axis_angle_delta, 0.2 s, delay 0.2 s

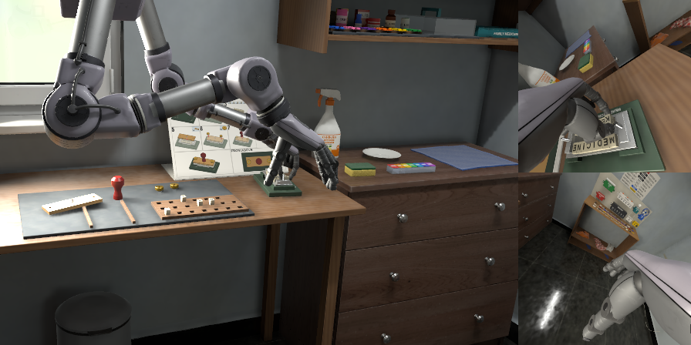R 384 -348 1072, 0 0 -100, 100 0 0, 96, tips 15 -12 123, 26 105 124, 5 106 125, -16 106 122, -40 102 103. L 517 384 852, 0 0 -100, -92 -38 0, 5, tips 15 -33 124, 22 -61 125, 5 -45 63, -12 -43 55, -28 -40 51. Base. Camera 127 -1410 1413, 16 94 -29, 99 -15 6

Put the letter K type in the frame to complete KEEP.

right position: 0.0 0.0 0.0; thumb: 0.0 0.0 0.0
left position: 0.1 0.1 0.1; gripper: 0.8; thumb: 0.0 0.2 0.0; index: 0.0 -0.2 0.0; middle: 0.0 0.0 0.0; ring: 0.0 0.0 0.0; little: 0.0 0.0 0.0
